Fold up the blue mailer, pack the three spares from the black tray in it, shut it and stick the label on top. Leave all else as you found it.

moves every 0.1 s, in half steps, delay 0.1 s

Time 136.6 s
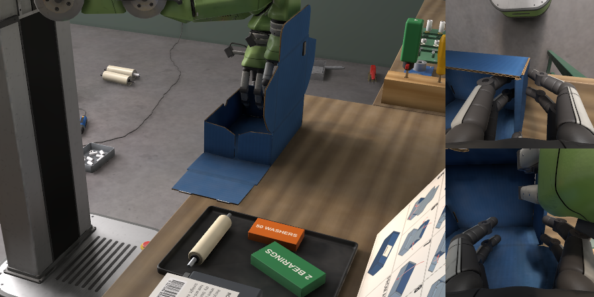C528 R535641593502600501540499592075t518456647i518546646m482546646r482456647e457578581 L520655609493598481538520590005t518518644i518498643m482497643r482517644e455598654

hold
R493514496
R492522493i500497502m500498501
R491530489m500497501
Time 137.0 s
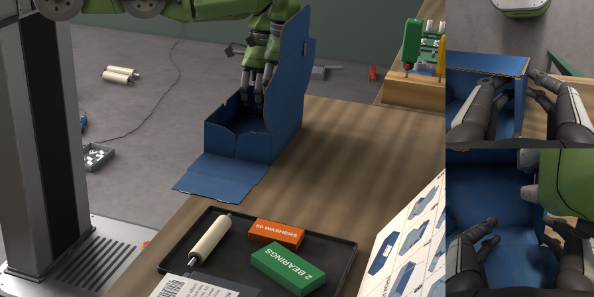C528 R535641593503600501540498592075t518456647i518546646m482546646r482456647e457579581 L520655609493598481538520590005t518518644i518498643m482497643r482517644e455598654

R490538486i500496502 L497506497
R488544485 L497510497
R488546485m500496501
R490548486i500493503m500495501 L497512497t500493498i500514493
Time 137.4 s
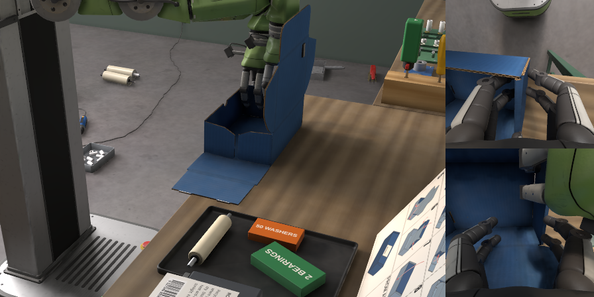C528 R535642592504600504539494592077t518456647i518548645m482547646r482456647e456580580 L520655609493598481538520590005t518518644i518498643m482497643r482517644e456598654

R489546488i500492503m500493502
Ri500491503
Ri500490503m500492501
Ri500489503m500491501
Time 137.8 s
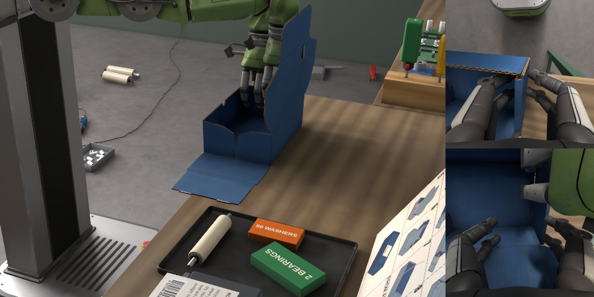C528 R535642592505600506538493592077t518456647i518549645m482548646r482456647e456580579 L520655609494598481538520590004t518518644i518498643m482497643r482517644e456598654

Ri500488503m500490501
Ri500488503
R489542490i500487503m500489501
R492530493i500486503
R492514497m500489501
R494498498i500486503m500489501
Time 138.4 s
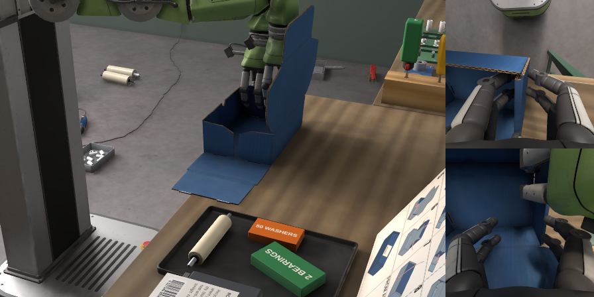C528 R535642592505600505539493592076t518456647i518547646m482547646r482456647e456580579 L520655609493598481538520590004t518518644i518498643m482497643r482517643e456598654

R494486498i500487502
R494484498m500491500
R494488498i500490500m500496500
R496494499i500496499m500505500
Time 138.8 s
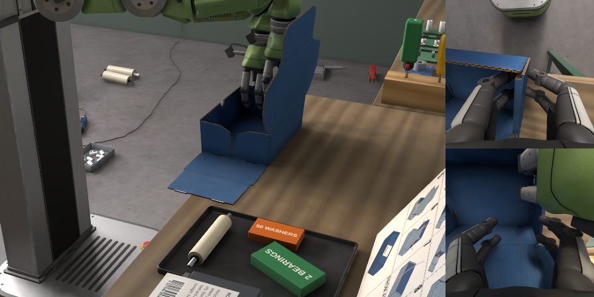C528 R535639592502600501540498592068t518456647i518539649m482537647r482456647e457577581 L520655609493598481538520590004t518518644i518498643m482496643r482516643e456598654

R498498499498500499500i500507498m500508499
Ri500510498
hold
Ri500505499
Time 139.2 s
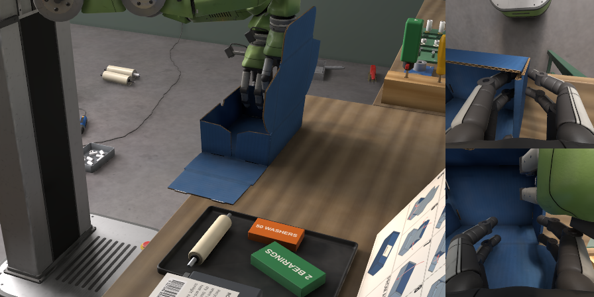C528 R534639592502600500540500592068t518455647i518539648m482542647r482456647e457577581 L520655609493598481538520590004t518518644i518498643m482496643r482516643e455598654

R498498495500504500500
R495498490500506500500
R495500490
hold
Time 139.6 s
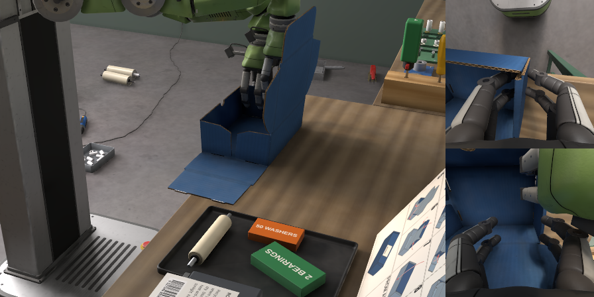C528 R534638592502600499542500591073t518455647i518544647m482544646r482456647e456577581 L520655609493598481538520590004t518518644i518498643m482496643r482516643e455598654

hold
hold
R498504499
R497508497
R497512497
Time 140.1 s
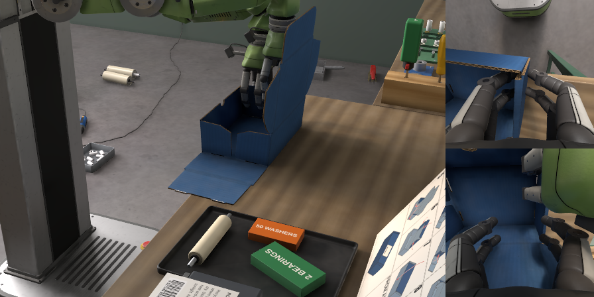C528 R534639591502600499542500591073t518455647i518544647m482544646r482456647e456577581 L520655609493598481538520590004t518518644i518498643m482496643r482516643e455598654

R497514497
R497518497
R496522494
R496528494
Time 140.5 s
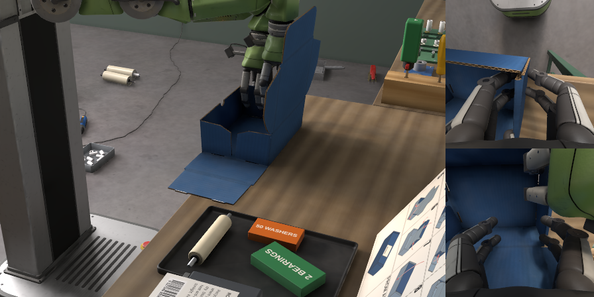C528 R533641590502600500542500591071t518455647i518543646m482544646r482456647e456579580 L520655609493598481538520590004t518518644i518498643m482496643r482516643e455598654

R498526495i500503500m500501500
R498524495m500502500 L494512498
R498520495i500504501
R497518497i500503501
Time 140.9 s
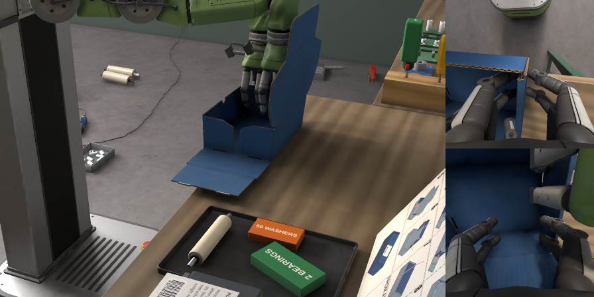C528 R533645589502600500542499591072t518455647i518543646m482544646r482456647e455581579 L521655609493598481538520591004t518518644i518498643m482497643r482517644e455598654

hold
hold
Ri500502500 Lm500514493
hold
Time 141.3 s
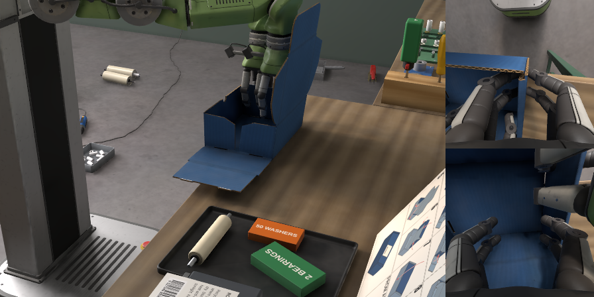C528 R533648589502600501542499591073t518455647i518544647m482545646r482456647e455582579 L521655609493598481537520591004t518518644i518498643m482498643r482518644e456598654

Rm500500501
R498498499i500503499
R496486494
R494472492m500499500
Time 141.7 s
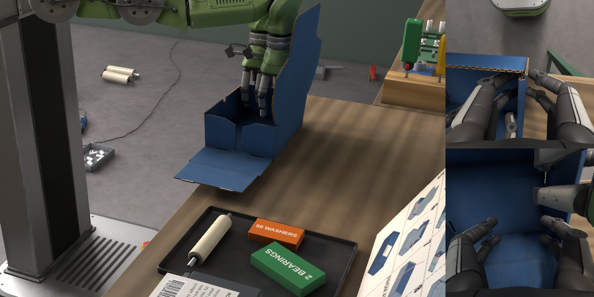C528 R533648589502600500542500591072t518456647i518543647m482545647r482456647e455582579 L521655609493598481537520591004t518518644i518498643m482498643r482518644e455598654

R496458494
R498456499i500501500
R505466510i500499500
R509480518i500498500
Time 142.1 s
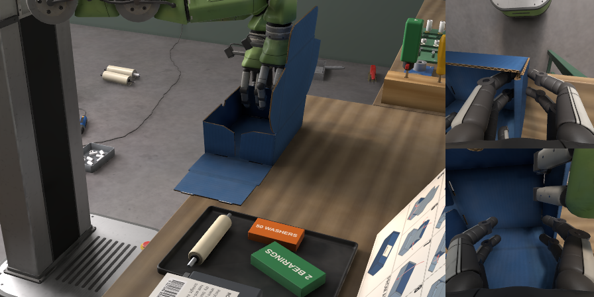C528 R532641588502600499542500591075t518456647i518546646m482544647r482456647e454579579 L520655609493598481537520590004t518518644i518498644m482497643r482517644e455598654

R507494517
R504502512
R502504507
hold
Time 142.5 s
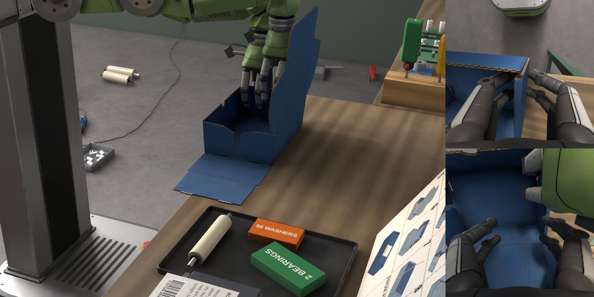C528 R534638591502600499542500591073t518456647i518545646m482544647r482456647e456577581 L520655609493598481538520590004t518518644i518498644m482497643r482517644e455598654

hold
hold
R503502503500496500500
R505504504500494500500
R503506503
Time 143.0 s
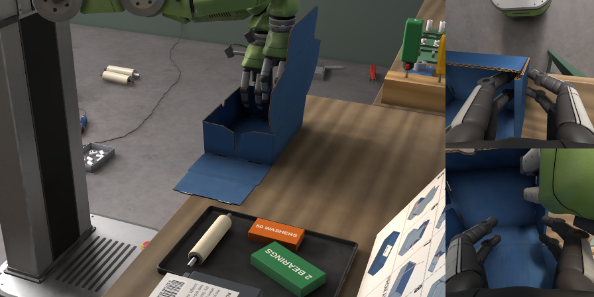C528 R534639592502600499541500591073t518456647i518544646m482544647r482456647e457577581 L520655609493598481538520590004t518518644i518498644m482497643r482517644e455598654

R500508500500498500500
R498510499 Li500515492m500515491
R497510497
R497510497500500500500
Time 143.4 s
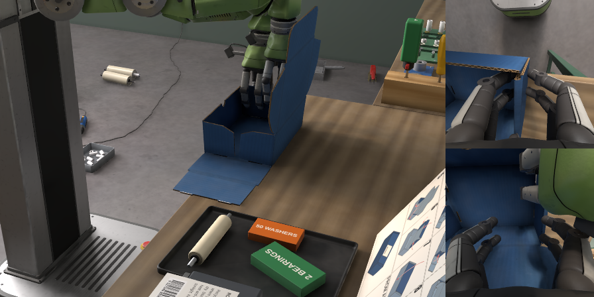C528 R535640592502600499539500592073t518456647i518545646m482544647r482456647e457577581 L520655609493598481538520590004t518518644i518498644m482497643r482517644e455598654

hold
Ri500499501
hold
R497510497m500499500
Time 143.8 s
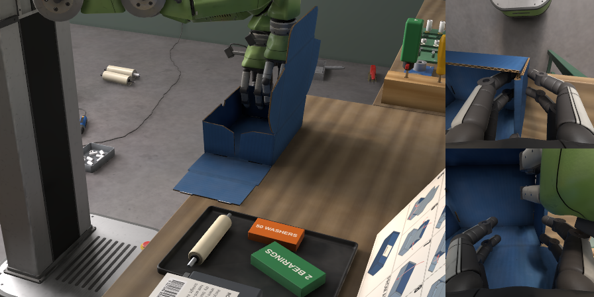C528 R535640592503600501539499592074t518456647i518545646m482545647r482456647e457578581 L520655609493598481538520590004t518518644i518498644m482497643r482517644e455598654

R496514494
R494520492i500498501
R493526489
R493530489
R493534489i500496501
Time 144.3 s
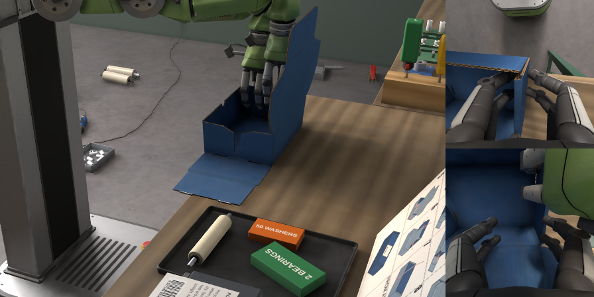C528 R535641592503600502539497592076t518456647i518547646m482546646r482456647e457578580 L520655609493598481538520590004t518518644i518498644m482497643r482517644e456598654

R491536489i500495501m500497500
Ri500493502
Ri500491502m500493501
Ri500490502m500492501
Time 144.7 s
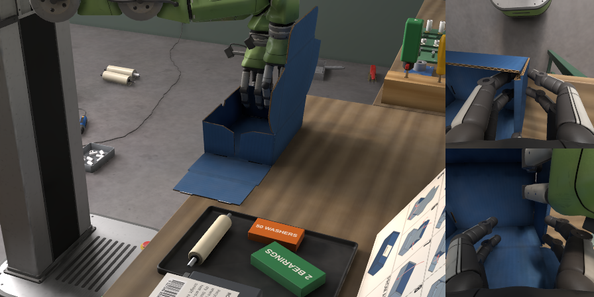C528 R535642591504600503539495592078t518456647i518550646m482549646r482456647e456579579 L520655609493598481538520590004t518518644i518498644m482497643r482517644e456598654

Ri500489502m500491501
R491530490i500488502m500490501 Lt500495498i500513492m500514492r500489497
R491536490i500487502m500489502 Lt500497499i500510494m500511494r500492499
R491540489i500486502m500488502 Lt500498500i500508496m500509495r500494500
R489544488i500486502m500488501 Lt500499501i500507497m500507496r500495500
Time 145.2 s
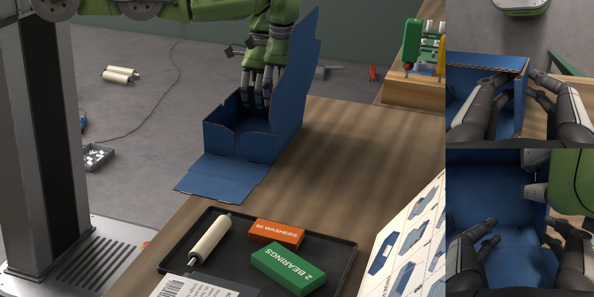C528 R535642592505600504539494592077t518456647i518548646m482548646r482456647e456580579 L520655609494598481538520590005t518518644i518497644m482497644r482517644e456598654

R489546488i500485502m500488501 Lt500500501i500506498r499496500
Rm500487501 Li499505498m500505497
Ri500485503 Li499504498r499497500
R488546485i500484503 L497514501m499504498r499496499
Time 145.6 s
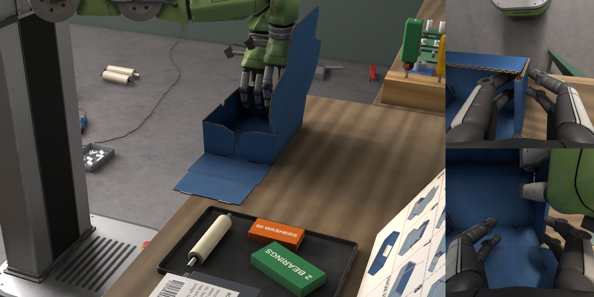C528 R535642592505600506538493592076t518456647i518547646m482547647r482456647e456580579 L520655609494598480538521590006t518520645i518497644m482497643r482519645e456599654

Ri500484502m500487500 Lt500500499i499503498
hold
Ri500483502m500486500 L498510499m499504499
Ri500483502 Li499503499m499503499r499497500
R488546485i500482502m500486500
Lt500500501r499497500
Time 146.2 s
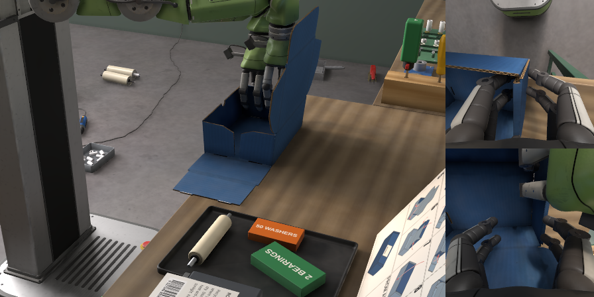C528 R535642592505600506538492592075t518456647i518547646m482546647r482456647e456580579 L520656609493598480538521590007t518520644i518497644m482496644r482519645e455599654

Ri500482502m500485499 Li499503499r499496499
Ri500481502 Li499503499r499496499
R486552485 Lt500499500i499503499m499503499r499496499
R487558483 Li499503499m499503499r499496499
R487564483 Li499503499m499503499r499496499
R487568483 Li499503499r499496499
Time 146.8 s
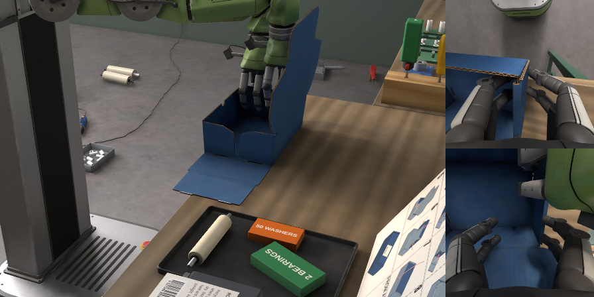C528 R535642592506600507538491592074t518456647i518545646m482544646r482456647e456580579 L520656609493598480538521590008t518520645i518496644m482496644r482519645e455599654

Ri500481503 Li499503499r499496499
Ri500482503 Li499503499r499496499
Li499503499m499503499r499496499
Li499503499m499503499r499496499
Li499502499m499503499r499496499
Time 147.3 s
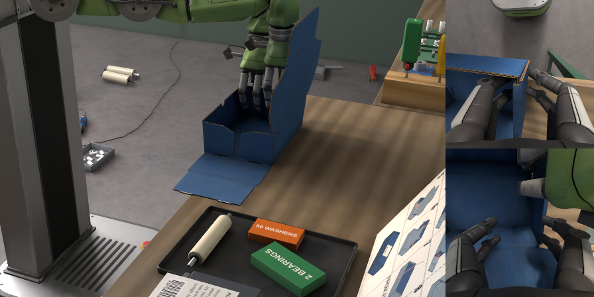C528 R536642593506599509537490592073t518455647i518544645m482543646r482456647e456580579 L519656609493598480538521590008t518520645i518497644m482496644r482519645e455599654

Ri500482504 Li499502499m499503499r499496499
Rm500488501 Li499502499m499503499r499496499
Li499502499m499503499r499496499
Lt500497499i499505498m499505498r499493499
R485564482m500488500 Lt500492497i499512494m499512494r499486495
R485560482 Lt500490496i499514492m499514492r499483493
R486552485m500488500 Li499514492m499514492r499483493
R487544487m500488500 Lm499514492r499483494
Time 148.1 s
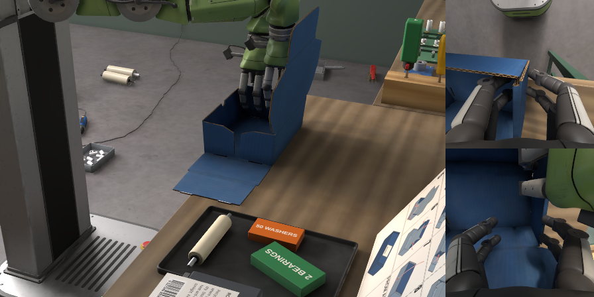C528 R535642592506599508537490592074t518455647i518545646m482544647r482456647e456580578 L519656609493598480538521590005t518519644i518498644m482497644r482518645e455599654

R489530490 Li499514493m499514492r499484494
R492514493 Li499514493m499514492r499484494
R494502498m500489499 Li499514493m499514492r499484494
R496490501i500483500 Li499514492m499514492r499484494
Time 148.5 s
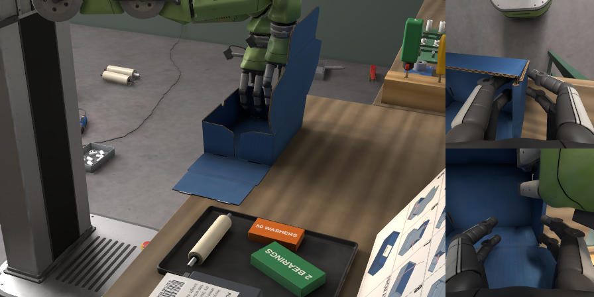C528 R535641593503600505539494592071t518455647i518542649m482542648r482456647e457579579 L520656609493598481538521590005t518518644i518498644m482497644r482517644e455599654

R494480500i500486499
R494474500i500489498m500500499 L498502499
R496480501i500500498m500508500 Li499513493m499516491r499486495
Ri500512498m500510500
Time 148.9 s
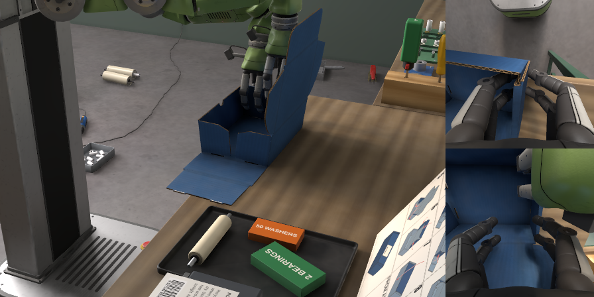C528 R535637593502600500540499592058t518455647i518529648m482534646r482456647e457576581 L520656609493598481538521590005t518519644i518498643m482496644r482517644e455599654

Ri500514499
Ri500511499
Rm500502500
hold
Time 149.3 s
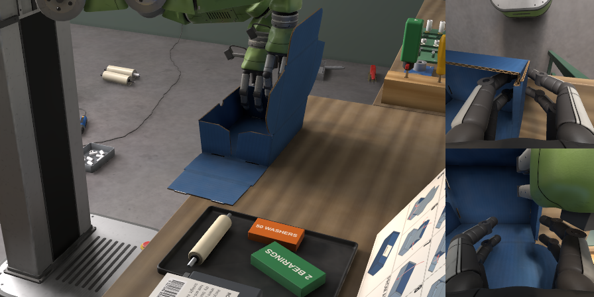C528 R535637593502600500539500592071t518455647i518542647m482543646r482456647e458575581 L520656609493598481538521590005t518519644i518498643m482496643r482517644e455599654

R496498494497500501500t500495500i500507500m500506500r500495500
R492494487493500502500t500490500i500511500m500511500r500489500
R488492479490500505500t500485500i500516500m500516500r500484500 Li499513493m499515492r499485494
R486492478488500504500t500483500i500518500m500518500r500482500
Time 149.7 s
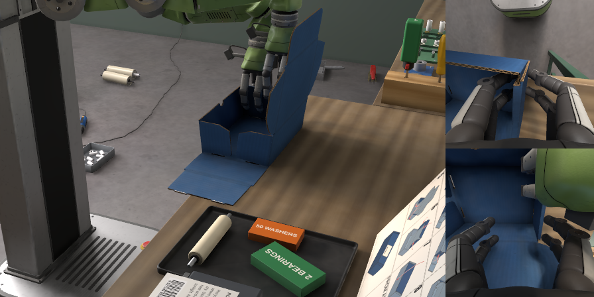C528 R534636591501600496539503592086t518449647i518551647m482551647r482449647e457575581 L520656609493598481538521590005t518519644i518498643m482496643r482517644e455599654

R489492477488500504500t500484500i500518499m500518500r500482499
R488492479488500504500t500488500i500515499m500515499r500485499
R491496482490500505500t500491500m500509500
R494506492r500496500
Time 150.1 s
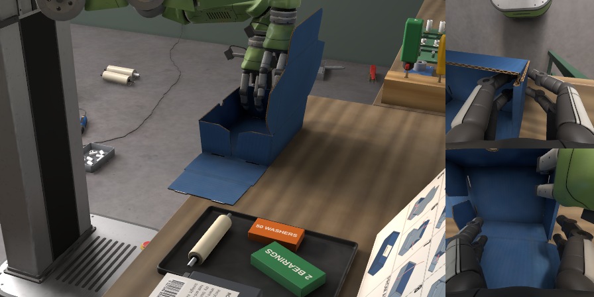C528 R532634586497599488539512591126t518429647i518572646m482572646r482428646e457574582 L520656609493598481538521590005t518519644i518498643m482496643r482517644e455599654

R497510497
hold
R498502499 Li499512494m499515492r499485494
hold
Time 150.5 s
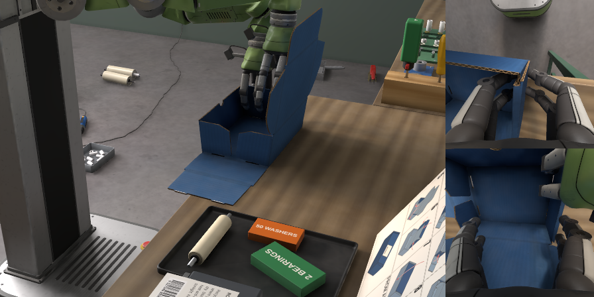C528 R532636585496599487539514591126t518426647i518574646m482574647r482426647e458574582 L520656609493598481538521590005t518519644i518498643m482496643r482517644e455599654

hold
hold
R495504496505504498500 Li499513493m499515492r499485494
R494510494510508495500
R494512494 Li499513493m499515492r499485494
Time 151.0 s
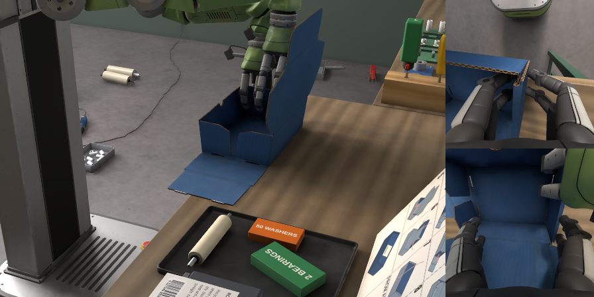C528 R532636585497599488540513591126t518426647i518574646m482574647r482426647e457575581 L520656609493598481538521590005t518519644i518498644m482496643r482517644e455599654

R497510497 Li499512494m499515492r499485494
R498510499 Li499512494m499515492r499485494
R498510499 Li499512494m499515492r499485494
R495514496 Li499512493m499515492r499485494
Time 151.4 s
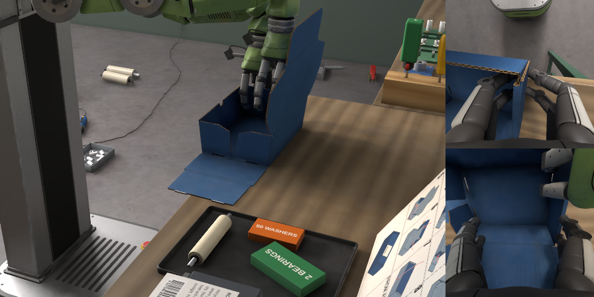C528 R531639584498600491542509590126t518426647i518574646m482574647r482426647e456576580 L520656609493598481538521590005t518519644i518498644m482496643r482517644e455599654

R494518494 Li499513493m499515492r499485494
R492520491i500499501m500499500 Li499512494m499515492r499485494
R492522493 Li499512494m499515492r499485494
R493522496497502503500i500496502m500496501 Li499512494m499515492r499485494
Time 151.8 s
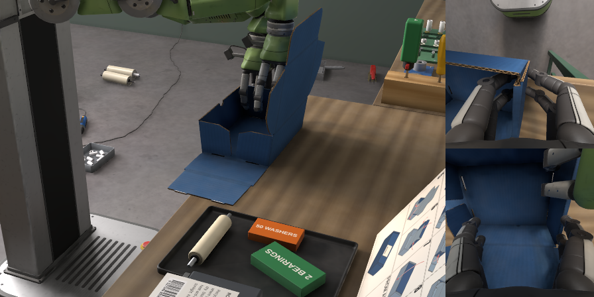C528 R531640584500600493542507590126t518426647i518577645m482577646r482426647e455578579 L520656609493598481538521590005t518519644i518498643m482496643r482517644e455599654

Ri500494503 Li499512494m499515493r499485494
Ri500492503m500494502 Li499512494m499515493r499485494
Ri500492504m500493503 Li499512494m499515492r499485494
Ri500491504 Li499512494m499515492r499485494
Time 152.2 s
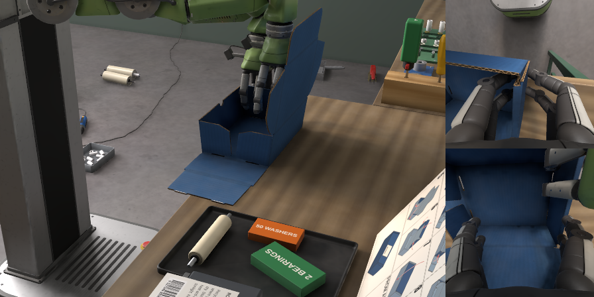C528 R531641584500600495542505590126t518426647i518578645m482577645r482426647e455578578 L520656609493598481538521590005t518519644i518498644m482496644r482517644e455599654

Ri500490504m500493503 Li499513494m499515492r499485494
R492524493i500490504m500492503 Li499512494m499515492r499485494
R491532490i500489504m500492503 Lt501492497i499512494m499515492r499485494
R488538485 Li499513493m499515492r499485494
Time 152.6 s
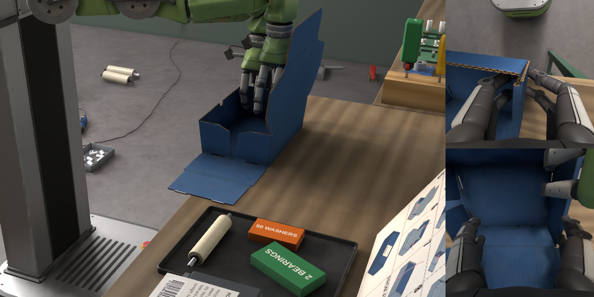C528 R531641584501600495542504591126t518426647i518577645m482576645r482426647e455578578 L520656609493598481538521590005t518519644i518498644m482496644r482517644e455599654

R488544485i500487505m500491504 Li499513493m499515492r499485494
R486548485i500485506m500489505 Li499513493m499515492r499485494
R486550487i500483507m500487506 Li499513493m499515492r499485494
R487548487i500480508m500485507 Li499513493m499515491r499485494
